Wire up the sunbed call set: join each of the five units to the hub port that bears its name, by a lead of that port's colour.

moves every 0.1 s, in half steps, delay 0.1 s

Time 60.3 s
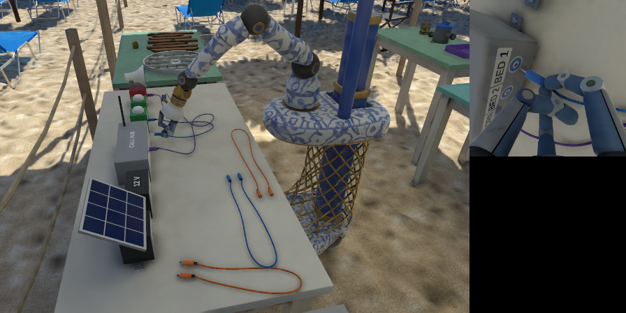C533 R428673557455589495589545510013t500528603i508500637m492500639e516562554

R489500498
R490498499
R494498499
R494498499
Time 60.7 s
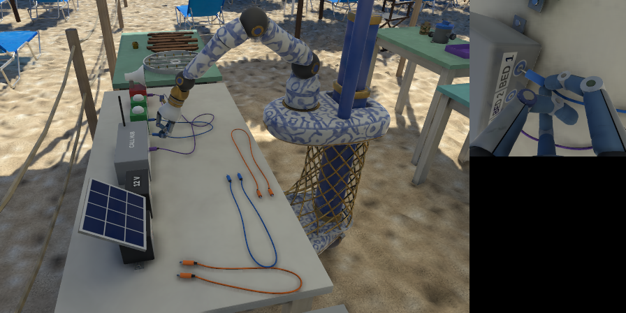C533 R426673556455589495589545509013t500528603i508500637m492501639e516564553

R494498499500498500500
R494496499501496502500
R494494499501496502500
R494494499500496500500
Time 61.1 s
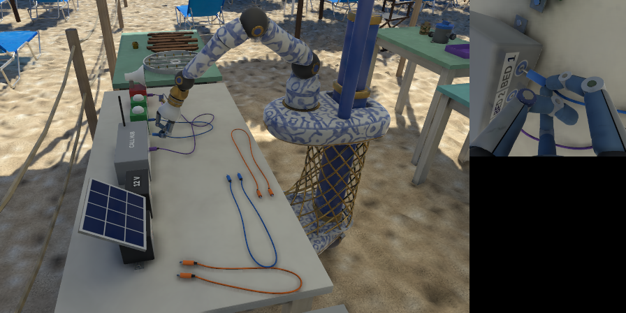C533 R426673556455589495589545511014t500528603i508502638m492502639e515564553

hold
hold
hold
hold
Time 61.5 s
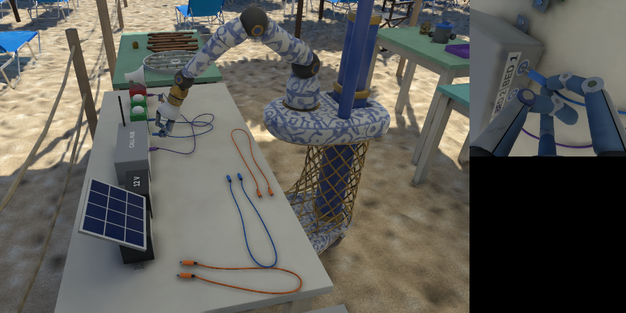C533 R426672556456589494589545513014t500528603i508503638m492503639e515564554

hold
hold
hold
hold
